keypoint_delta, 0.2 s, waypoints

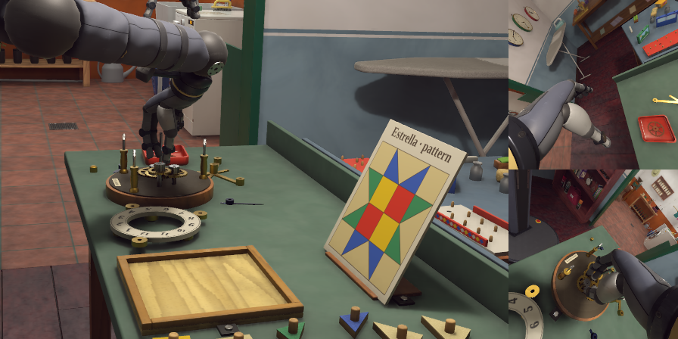R -152 340 1254, -2 100 3, -63 -3 78, 23, tips 15 27 125, 24 65 126, 6 65 126, -10 42 57, -22 41 51. L -175 121 1622, 0 100 0, -83 0 -56, 96, tips 15 12 123, 21 -106 124, 4 -106 125, -13 -107 122, -28 -104 102. Base. Camera 1230, 1 28 96, 100 -5 0

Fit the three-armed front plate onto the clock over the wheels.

R501466501503499496497499505t500498500i499503500m500503500r500498505l501499505 L499500500 B500500500
